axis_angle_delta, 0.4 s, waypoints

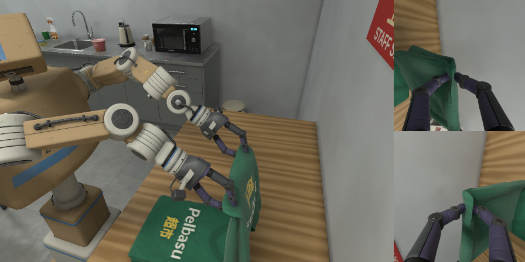R 706 -107 402, 84 2 -54, -54 -1 -84, 2, tips 0 6 143, 0 25 145. L 701 90 402, 83 2 -55, 55 1 83, 2, tips 0 -4 143, 0 -23 144. Base. Camera 756 -476 845, -28 78 -56, 95 32 -4

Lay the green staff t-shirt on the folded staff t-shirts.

right position: -10.8 -0.2 -11.7; rotation: -0.04 1.00 0.05 5.2; gripper: 0.0; thumb: 0.0 2.1 -1.6; index: 0.0 -3.8 -1.8
left position: -10.9 0.0 -11.6; rotation: -0.01 1.00 -0.02 4.9; gripper: 0.0; thumb: 0.0 -2.2 -1.7; index: 0.0 3.7 -1.9
base: 0.0 0.0 0.0
